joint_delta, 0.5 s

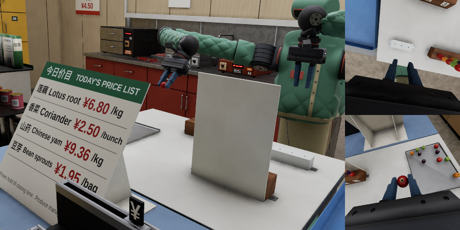R joints 118 71 -113 118 59 -65 -115, 800 -446 224, 70 -13 -70, -17 -98 0, 29. L joints 107 34 -90 102 -74 96 -121, 745 58 289, 0 0 -100, -16 -99 0, 28. Torso joints 610. Base. Camera 1923 207 476, -84 -46 -28, -49 87 5

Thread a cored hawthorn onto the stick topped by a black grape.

R548492535611542411555496 B500500500
